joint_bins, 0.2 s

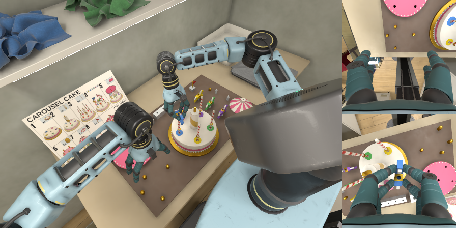R joints 109 40 -107 96 -60 92 156, 427 -148 1076, -30 6 -95, 23 97 -1, 7, tips 18 -10 131, 19 13 131, -19 13 131, -19 -16 131. L joints 103 37 -85 124 -74 95 -2, 340 76 1118, 0 0 -100, 0 -100 0, 112, tips 19 66 131, 19 -66 131, -19 -66 131, -19 66 131. Torso joints 760. Base. Camera 97 168 1664, 47 -39 -79, -69 -72 -6

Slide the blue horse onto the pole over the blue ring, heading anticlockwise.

124 128 126 129 124 123 127 0 128 127 128 128 128 128 128 129 129 128 128 128 128 128 128 128 128 128 128 255 128 128 128 128 128 128 128 128 128 128 128 128 128 128 128 128
